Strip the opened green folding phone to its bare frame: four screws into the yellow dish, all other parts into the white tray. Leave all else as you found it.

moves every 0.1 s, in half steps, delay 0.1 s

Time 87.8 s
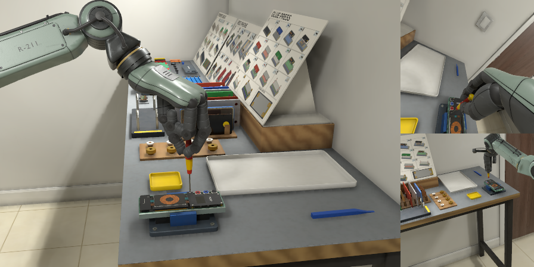C521 R493574429511599498596489474000t521545648i531567650m508562649r486550569e378537406

R500504496502446498500
R498504494502448500500
R500504494500448500500
R502504496500446500500
R502504496502446500500
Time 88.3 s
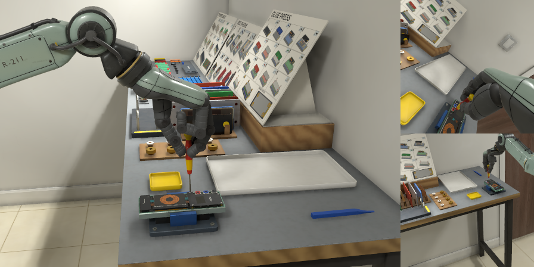C521 R493574428511599503596488524000t521545648i531567650m508562649r486550569e375538402

R502504496502444500500
R502504496500442500500
R502504496500442502500
R502504496500436502500
R504504498500428502500
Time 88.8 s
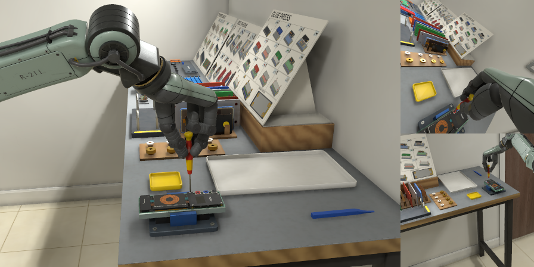C521 R493574427508599509570488570000t521545648i531567650m508562649r486550569e385536400

R506504498500424502500
R506504498500424502500
R506504498500424502500
R506504500500424502500
R504504502500428502500
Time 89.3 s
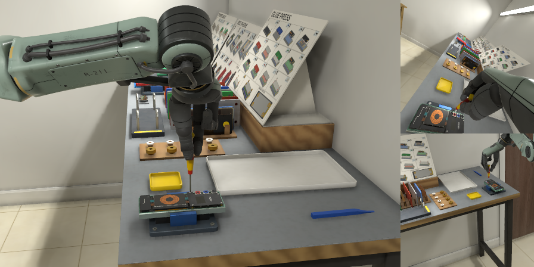C521 R495575427501599511507489599000t521545648i531567650m508562649r486550569e409527396

R504504500500434502500
R504504500500438502500
R502504504500442502500
R502504504498446500500
R502504502498454500500
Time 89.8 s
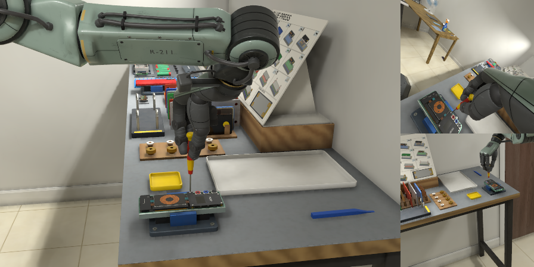C521 R495575427494599510451488586000t521545648i531567650m508562649r486550569e432510398

R500502502498474502500
hold
R498496500500506500500
R498490498500516498500
R496492498500534500500t501505499m500501500
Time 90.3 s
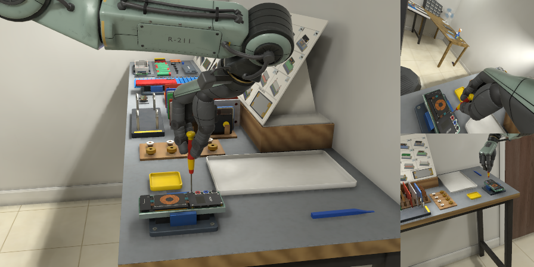C521 R495574427492599509440488579001t521545648i531567650m508562649r486550569e439503401

R496494498500548500500t501504499i499494498r500500501
R496496498500554500500t501505499
R496496500500558500500
R494496500502564500500
R494496500502568500500r500500499
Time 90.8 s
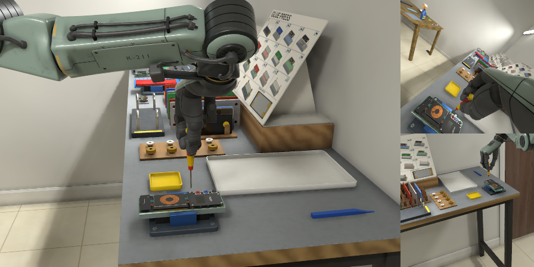C521 R495572427497599511484489598001t521545649i531567650m508563649r486550570e423518397

R494498500500572498500i498493498
R494498500500578498500
R494498500500580500500
R494500502500576498500
R496502504500572498500
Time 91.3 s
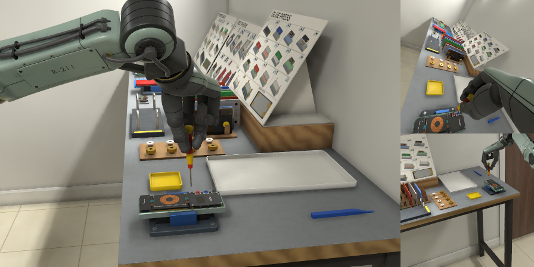C521 R494571427504599510552489584001t521545649i531567651m508563649r486550569e398532398

R496502504500568498500
R498502502498562498500
R498502504498558500500
R498500504498556500500
R498502504498556498500
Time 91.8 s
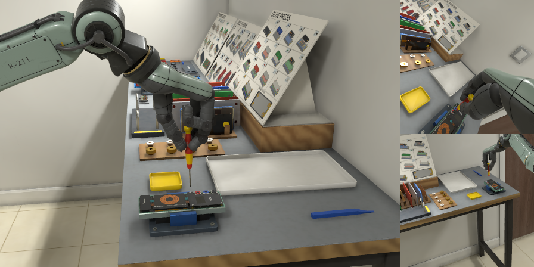C521 R493571428509599506591489539001t521545649i531567651m508563649r486550569e379537401

R500502504498554498500
R500500504498554500500
R500500504498554500500
R502502506498556498500
R502502506498558500500
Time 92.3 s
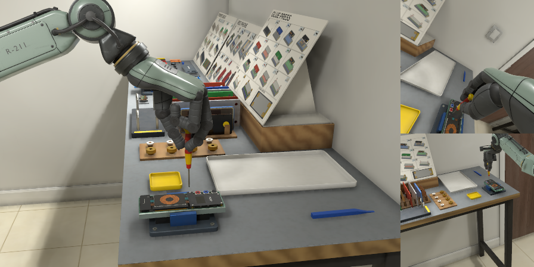C521 R493571428511599500599489488001t521545649i531567651m508563649r486550569e375538404

R502500504498560500500
R502500504498562500500
R502500506498566502500
R504500506498574502500
R506500506498580502500
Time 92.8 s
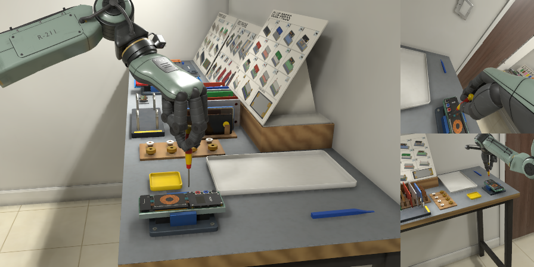C521 R493571429510599494574488433001t521545649i531567651m508563649r486550569e384536411

R506500504498580502500
R506498504498580502500
R504498502500568504500
R502500502500544504500
R500502500500524502500
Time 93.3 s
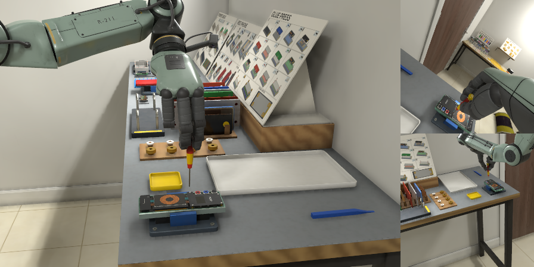C521 R494572430504599489514489402001t521545649i531567651m508563649r486550569e406525424

hold
Ri499494498
R500500502500500502500t501504499i499495498r500500501
Rr500500502
hold
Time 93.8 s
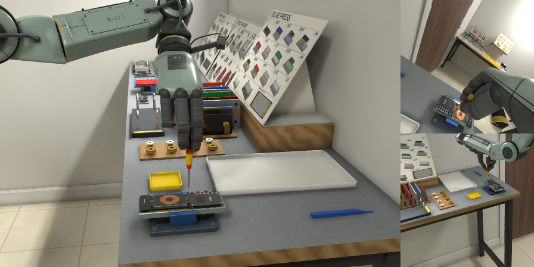C521 R494572430502599489507488401001t521545649i531566651m508563649r486550570e410522426

hold
R500502500
R500504500500498496500
R500508500
R498510500
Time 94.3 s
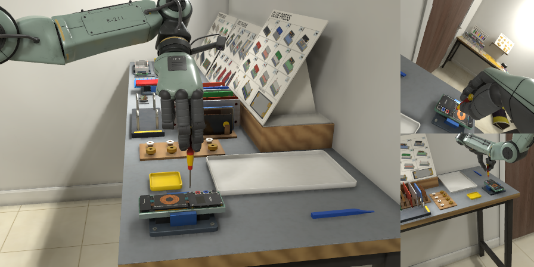C521 R494573430503599489508488401001t521545649i531567650m508563649r486550571e410523426

R500510500
R500510500
R500506500
hold
hold
R498504498500478500500t501506498i498494498
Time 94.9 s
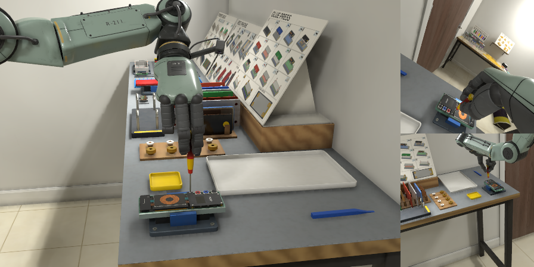C521 R494574430504599489508488401001t521545649i531566650m508563649r486550571e409523426

R496504498500454500500r500500499
R492502498500436500500
R492504496500422498500r500500498
R494504494500418498500
R494504494500424498500
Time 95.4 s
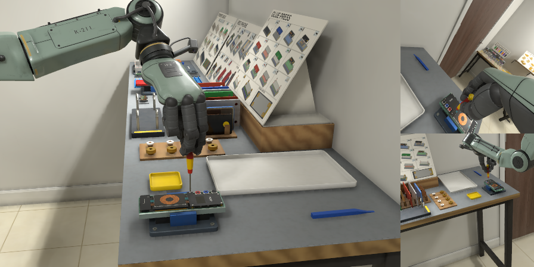C521 R493575430508599492551489415001t521545648i531567650m508563649r486550570e394532418

R496504496500428500500
R498504496500430500500
R498504494500438498500
R498504494502444498500
R498504496502446498500
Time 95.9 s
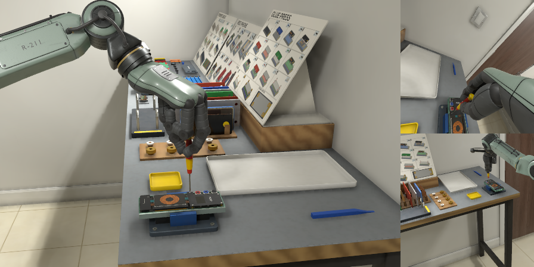C521 R493574429512599498593488465000t521545648i531567650m508563649r486550569e377537406

R498504494500446498500
R500504494500446500500
R500504496500446500500
R500504496502448500500
R502504494502448500500
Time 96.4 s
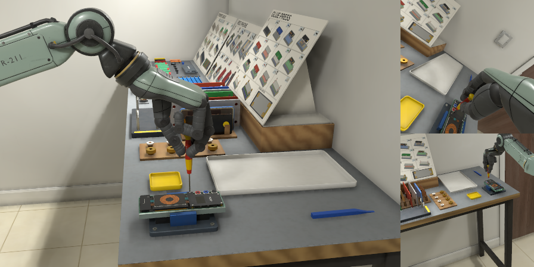C521 R493574428512599504598488515001t521545648i531567650m508563649r486550569e374538402

R502504494500446500500
R502504496500442500500
R502504496500442502500
R504504496500440502500
R506504498500432502500
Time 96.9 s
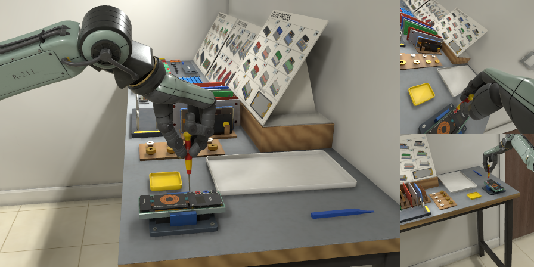C521 R493574427508599510578488562000t521545648i531567650m508563649r486550569e383536400

R506504498500426502500
R506504496500424502500
R506504496500424502500
R506504498500426502500
R506502502500428502500
